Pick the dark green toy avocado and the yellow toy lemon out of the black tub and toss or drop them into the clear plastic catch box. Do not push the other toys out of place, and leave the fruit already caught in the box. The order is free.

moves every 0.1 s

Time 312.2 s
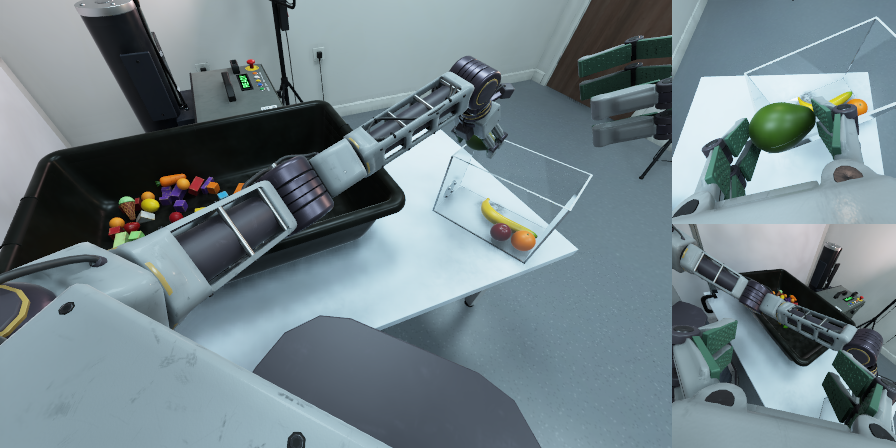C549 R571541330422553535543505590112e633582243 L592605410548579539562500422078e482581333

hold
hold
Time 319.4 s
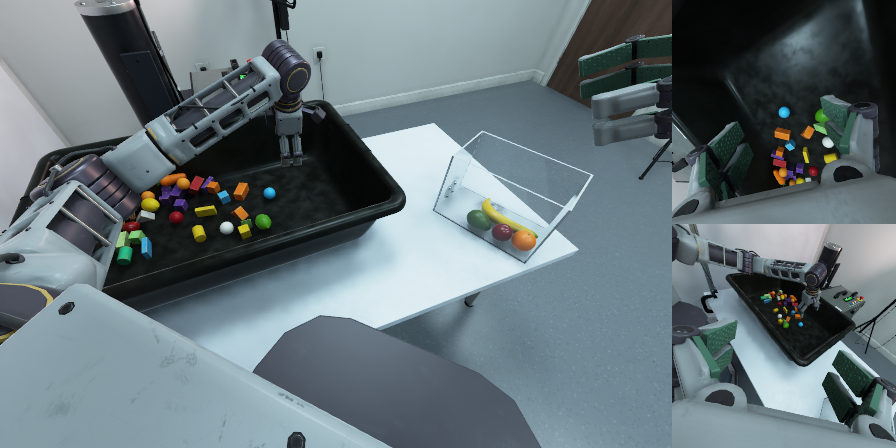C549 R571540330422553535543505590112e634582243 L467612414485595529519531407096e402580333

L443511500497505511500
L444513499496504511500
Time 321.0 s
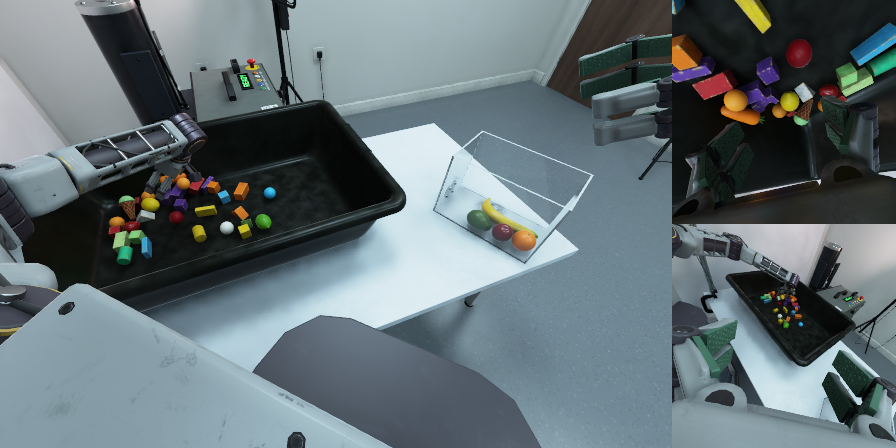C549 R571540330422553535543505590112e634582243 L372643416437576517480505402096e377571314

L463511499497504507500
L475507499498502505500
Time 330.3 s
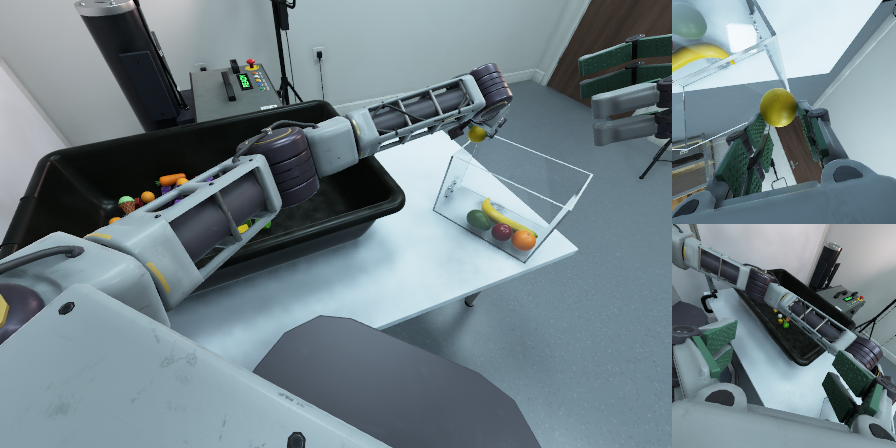C549 R571540330422553535543505590112e633582243 L595598417545563563429483568042e479569337

L528497500505508499500
L517497499503505499500
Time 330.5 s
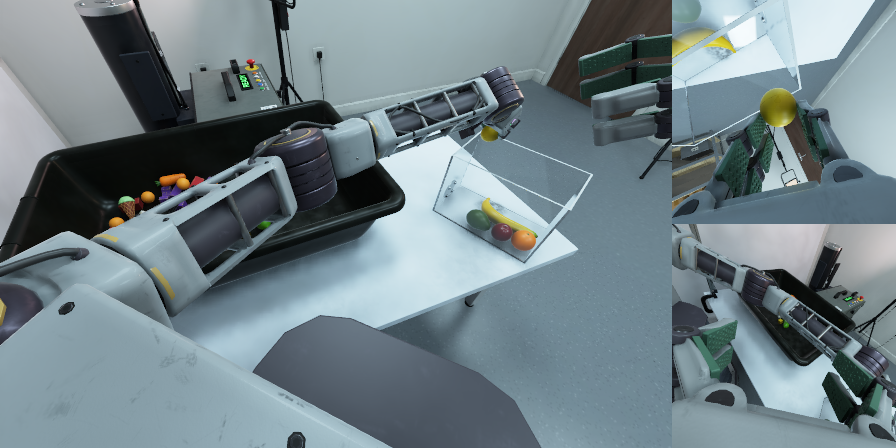C549 R571540330422553535543505590112e633582243 L604598417550560562434480573042e486568334

L508498499502503499500
L502498500
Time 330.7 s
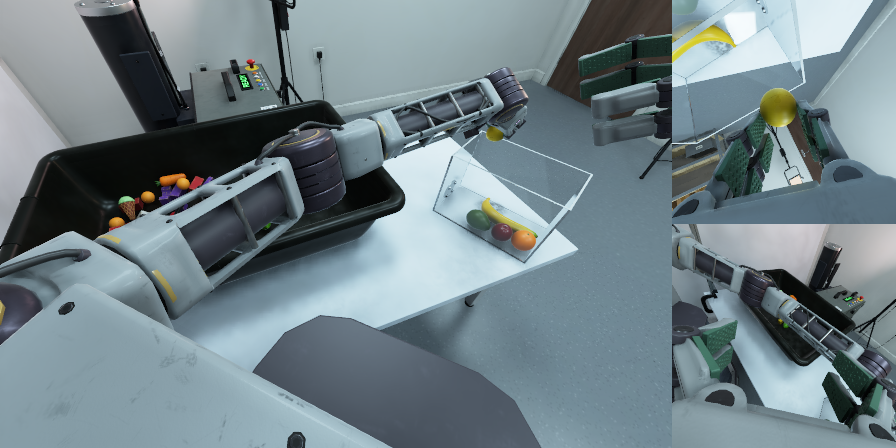C549 R571540330422553535543505590112e633582243 L608598417553559561437479575042e488567333

L499498500500501500500
hold
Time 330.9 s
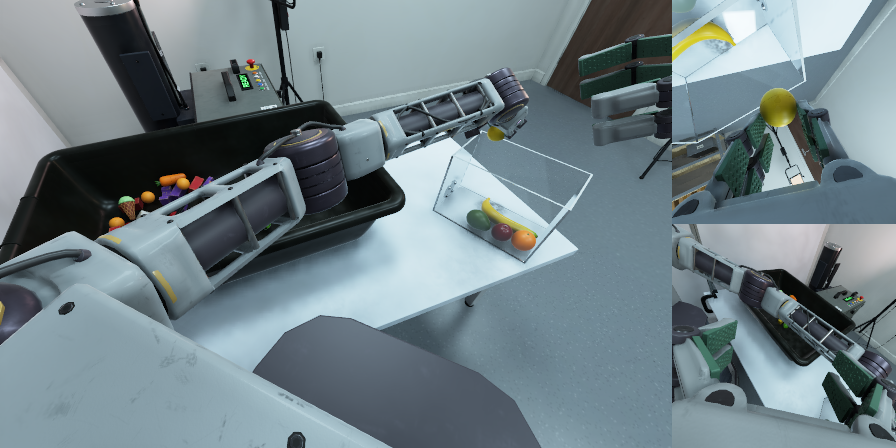C549 R571540330422553535543505590112e633582243 L608598417553559561437479575042e489567333

hold
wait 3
L496499499
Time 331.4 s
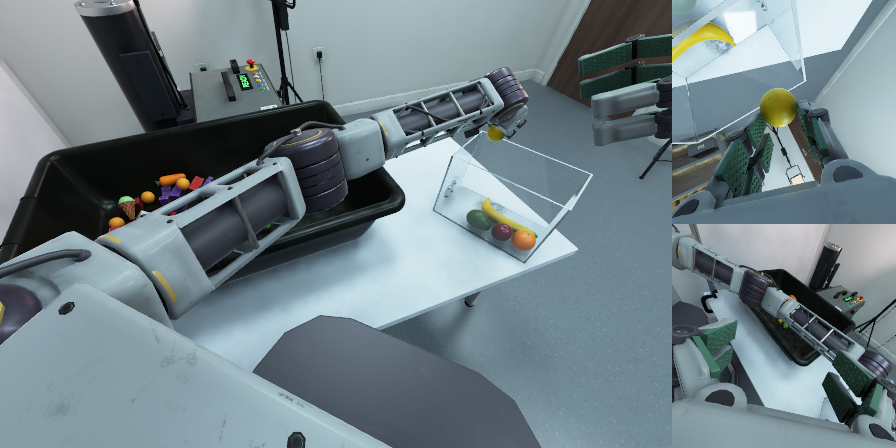C549 R571540330422553535543505590112e633582243 L608598417553559561438479575042e488567333

hold
hold
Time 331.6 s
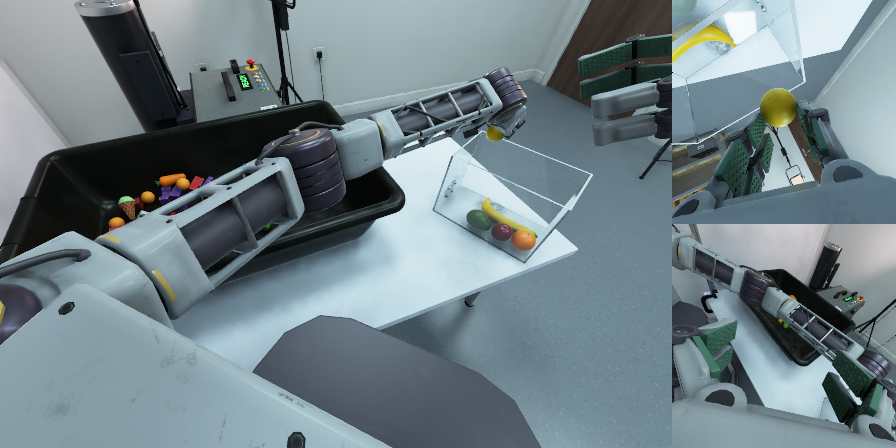C549 R571540330422553535543505590112e633582243 L607598417553559561438479575042e488568333

hold
L498506499500498500500
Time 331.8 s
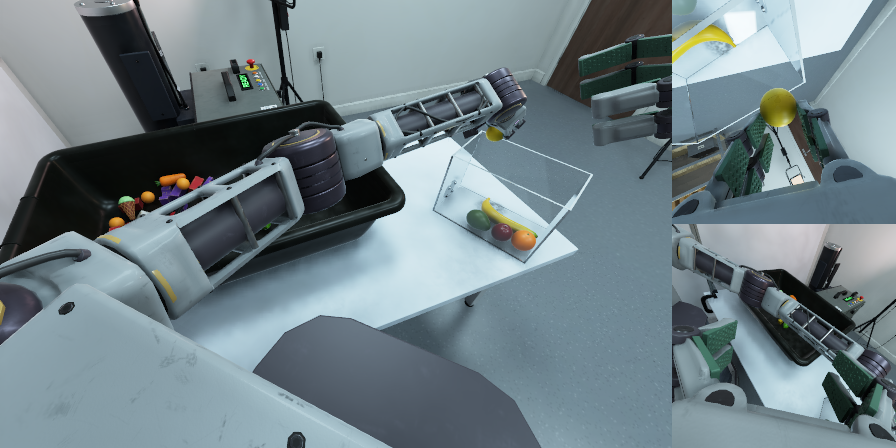C549 R571540330422553535543505590112e633582243 L608598417553559561437479575042e488568333

L497516499500496500500
L497527499500496500500
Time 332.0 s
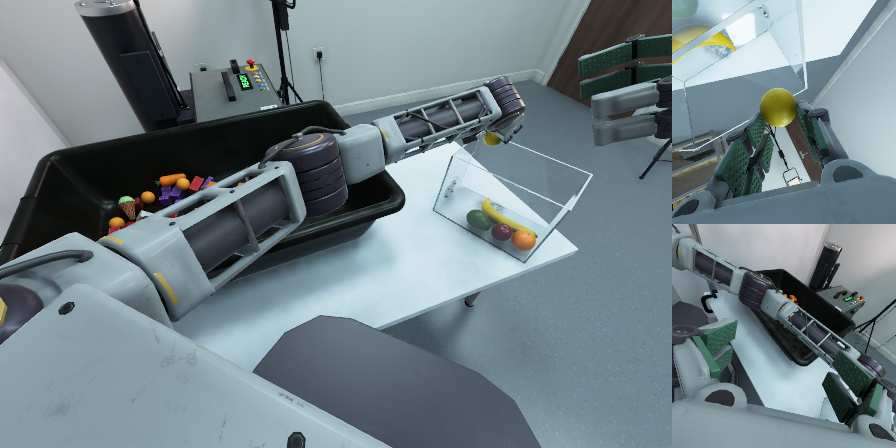C549 R571540330422553535543505590112e633582243 L607603417551559563435479573042e489569332

L497534500500496500500
L497535500
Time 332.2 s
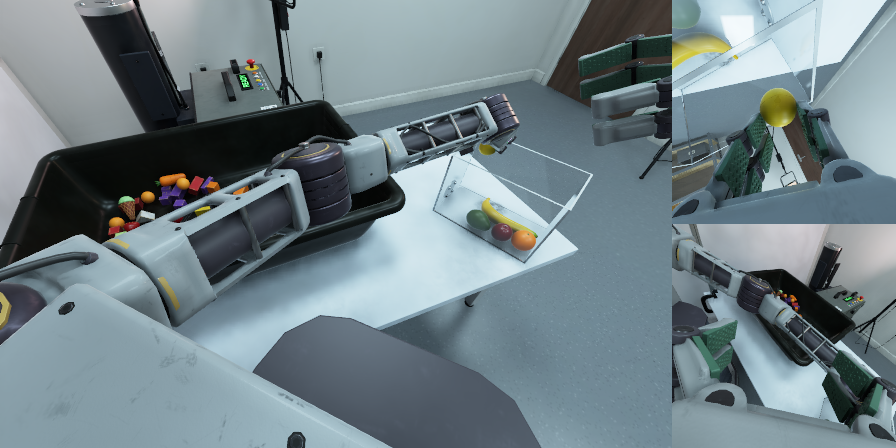C549 R571540330422553535543505590112e633582243 L607609418550559564433479572042e490571330

L497531499
L497521498
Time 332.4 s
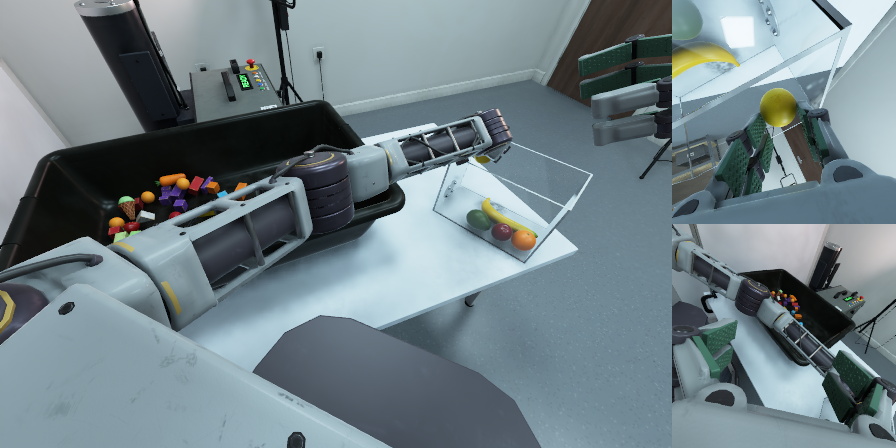C549 R571540330422553535543505590112e633582243 L607618418549559564433479571042e492574329

L497512498501500500517
L497504498
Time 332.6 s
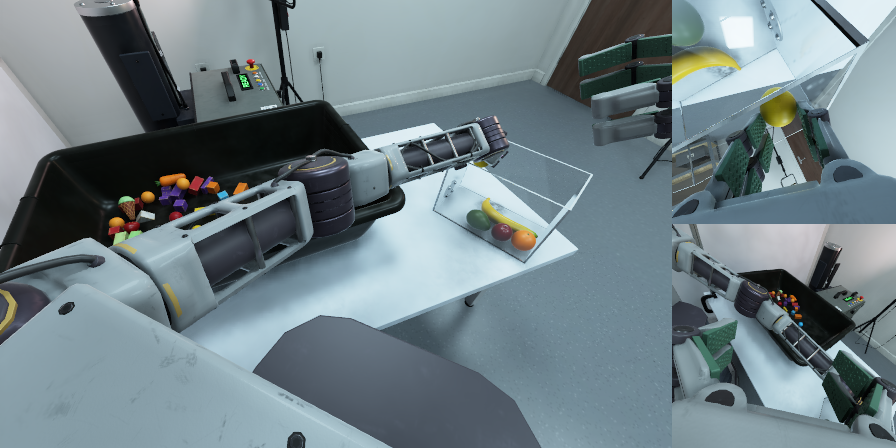C549 R571540330422553535543505590112e633582243 L607620418549559564433478571046e492575328

hold
hold
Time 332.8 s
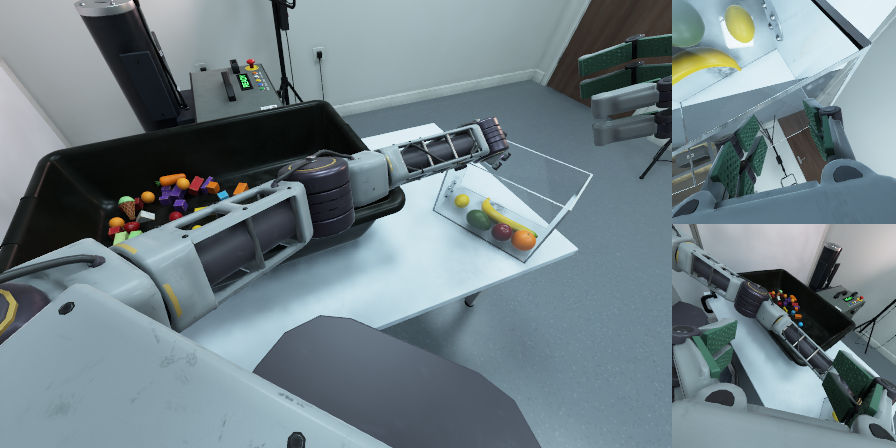C549 R571540330422553535543505590112e633582243 L607620418549559565433478571059e492575328

hold
L498498499
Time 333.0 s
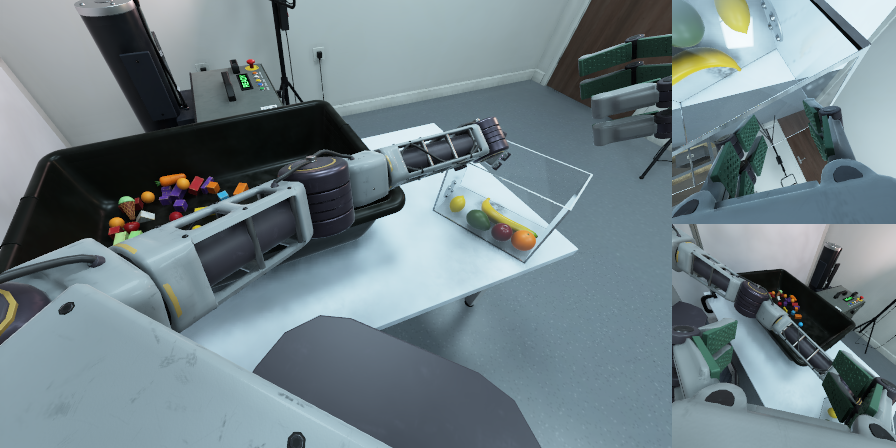C549 R571540330422553535543505590112e633582243 L607620418549559564433478571059e492575328

hold
hold
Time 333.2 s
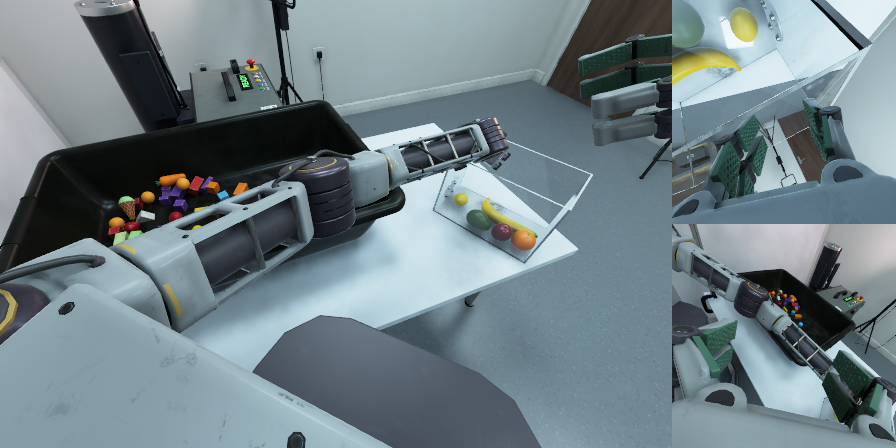C549 R571540330422553535543505590112e633582243 L607620418549559564433478571059e492575328

hold
hold
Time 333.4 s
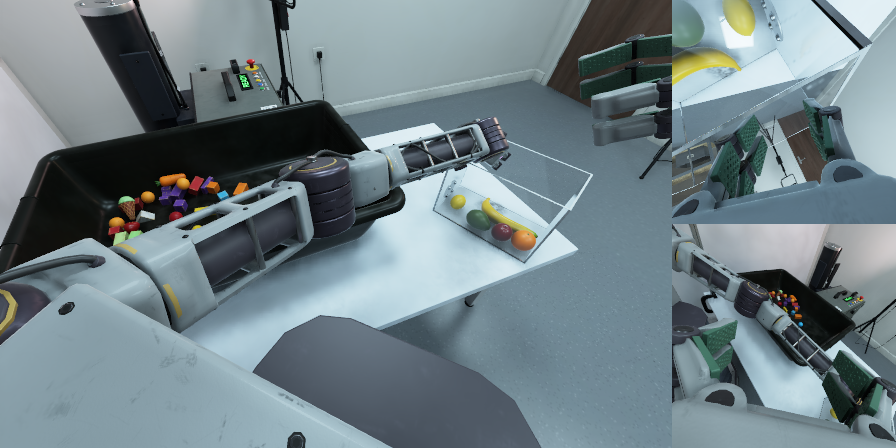C549 R571540330422553535543505590112e633582243 L607620418549559564433478571059e492575328

hold
L497490498
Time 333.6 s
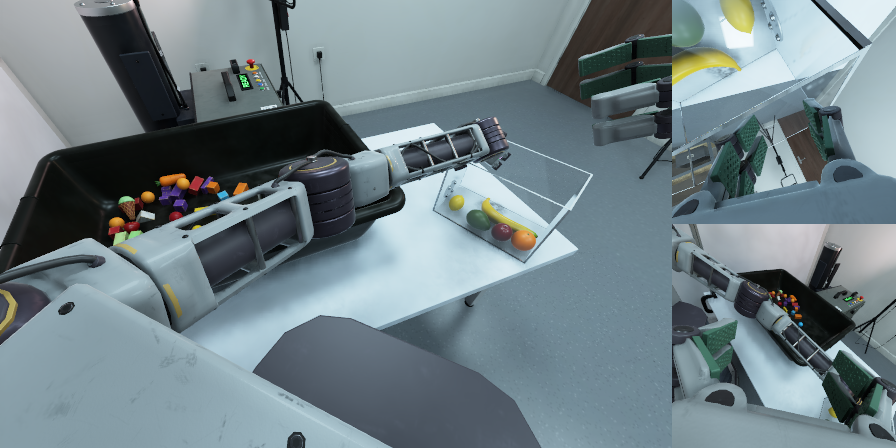C549 R571540330422553535543505590112e633582243 L607620418549559564433478571059e492575328

L496482497500500499503
L494471495
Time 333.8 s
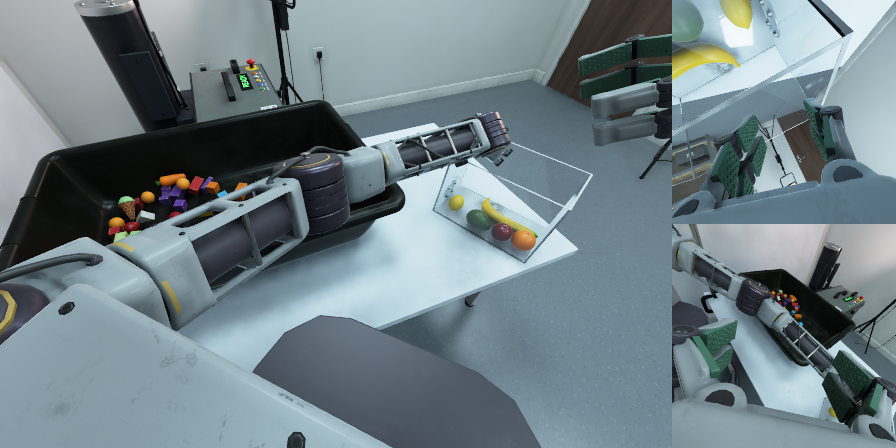C549 R571540330422553535543505590112e633582243 L606616417549558565433479571063e490575330

L492463492500500500514e485489512
L488458489e480487515
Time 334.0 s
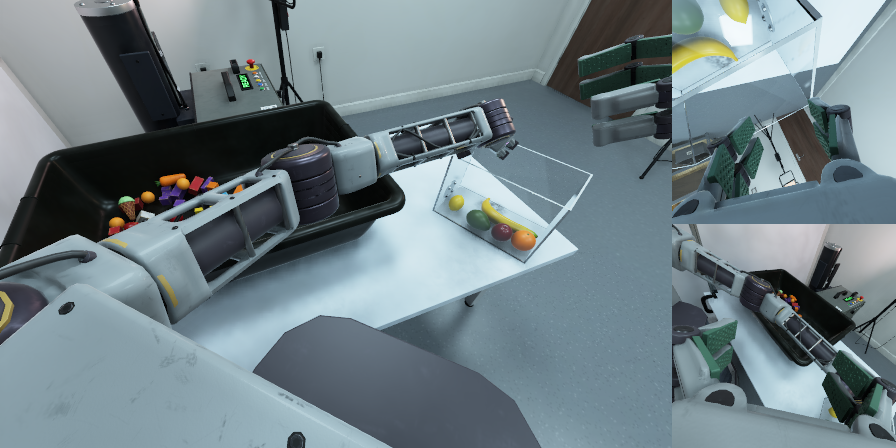C549 R571541330422553534543505590112e633582243 L605610416549558565433478571071e486573333

L485457485499500500524
L481460481
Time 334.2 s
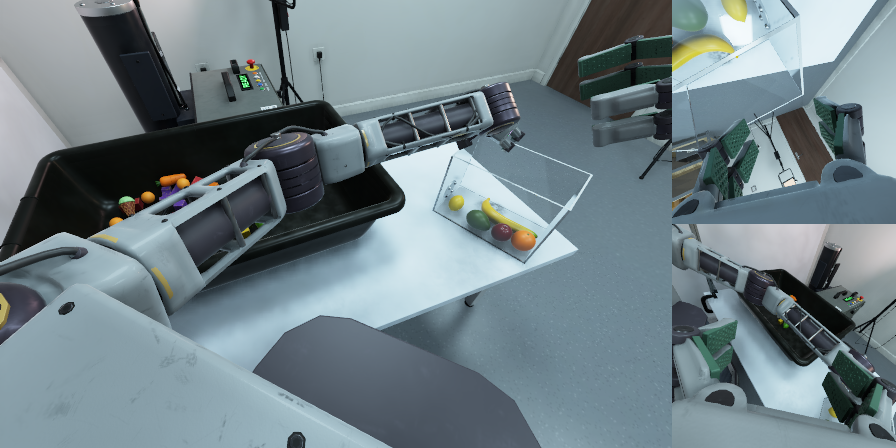C549 R571541330422553535543505590112e633582243 L601599412549558565433479571090e480571337

L479462479500501500525
L480469481
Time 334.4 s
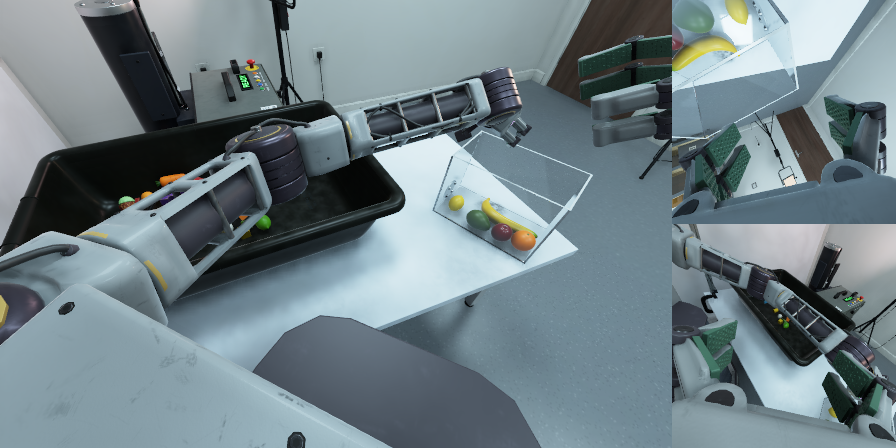C549 R571541330422553535543505590112e633582243 L596591408550558565433478571107e473570340

L483475484499500500510
L488483489
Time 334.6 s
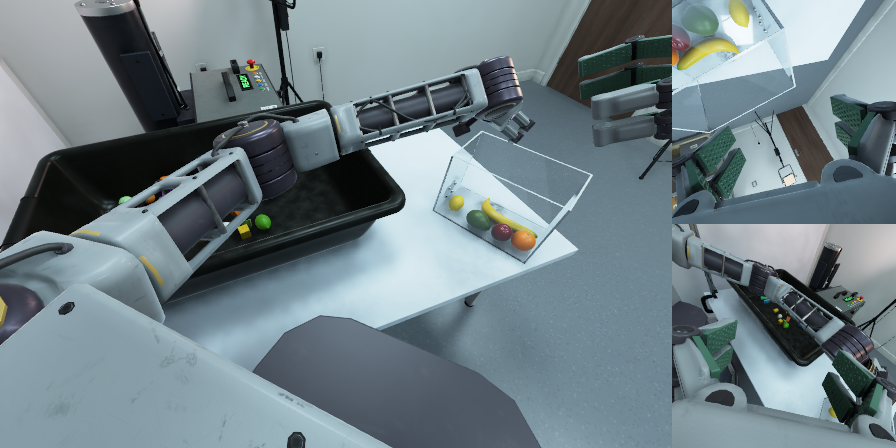C549 R571541330422553535543505590112e633582243 L594588405550558564433479571112e469569342

L493489493
L497495496
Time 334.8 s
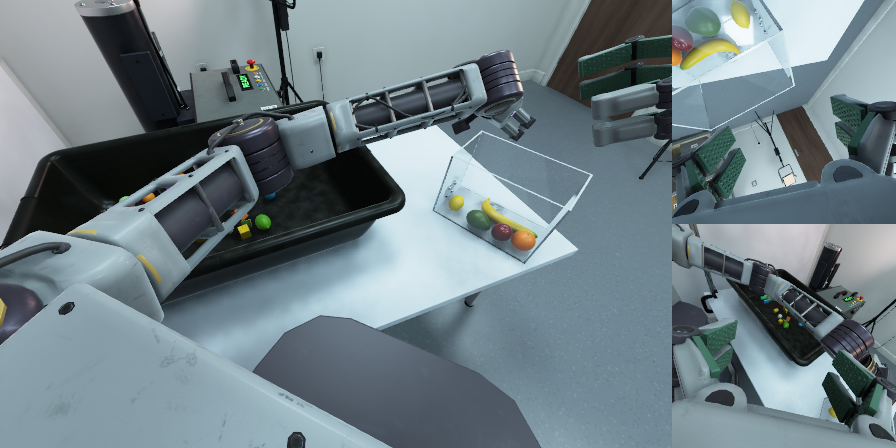C549 R571541330422553535543505590112e633582243 L592585404550559564433479571112e467568342

hold
hold
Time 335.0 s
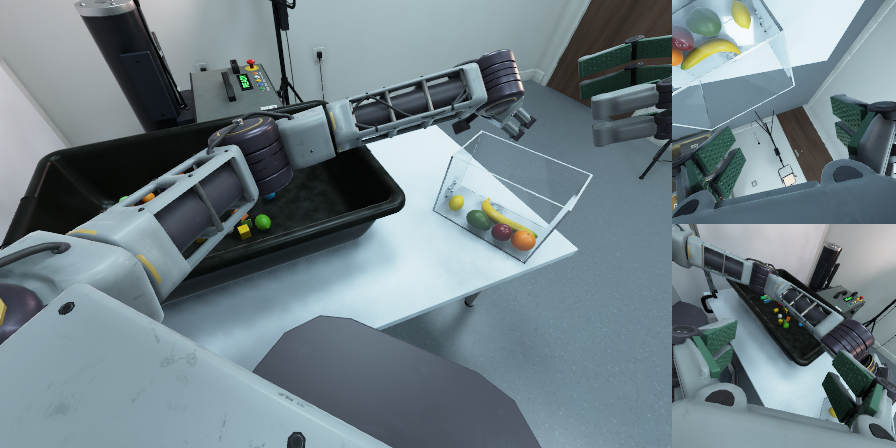C549 R571541330422553535543505590112e633582243 L592585404550559564433479571112e467568342

hold
hold
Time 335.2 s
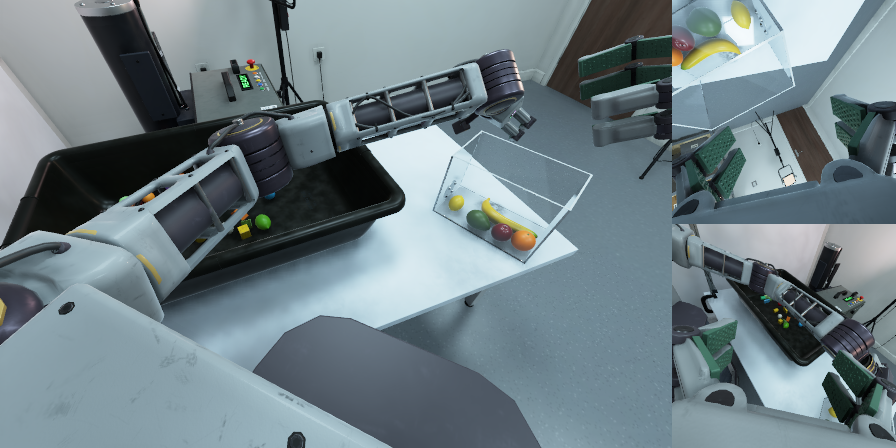C549 R571541330422553535543505590112e633582243 L592585404549559564433479571112e467568342

hold
hold
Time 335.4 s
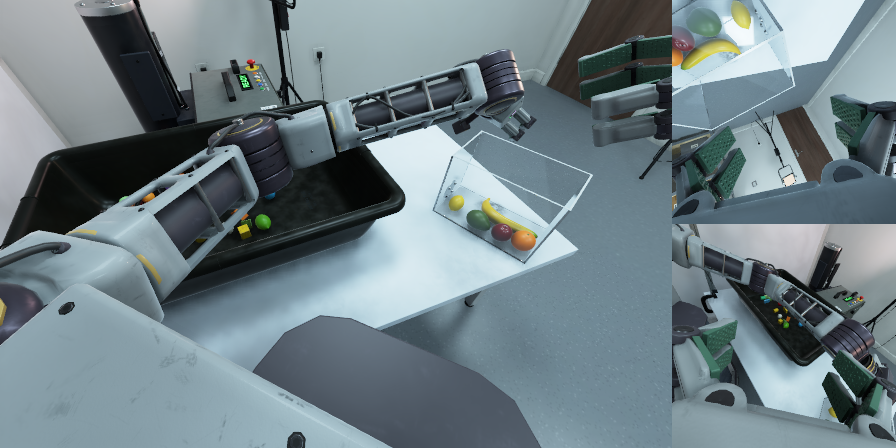C549 R571541330422553535543505590112e633582243 L592585404549559564433479571112e467568342

hold
hold
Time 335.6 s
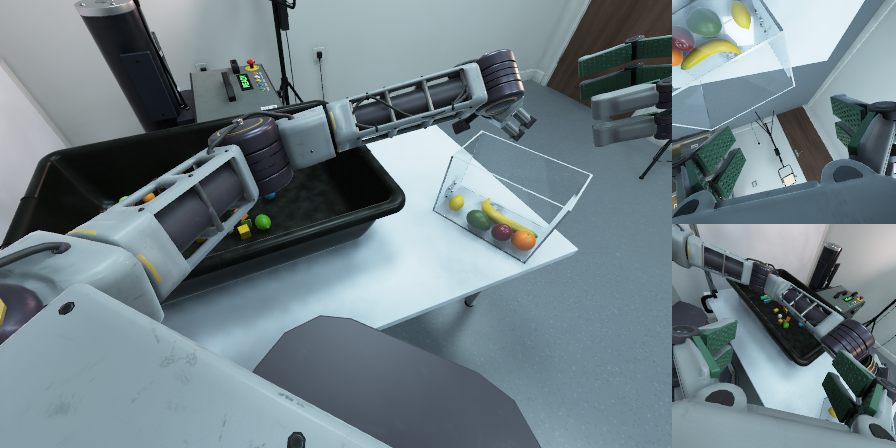C549 R571541330422553535543505590112e633582243 L592585404549559564433479571112e467568342

done
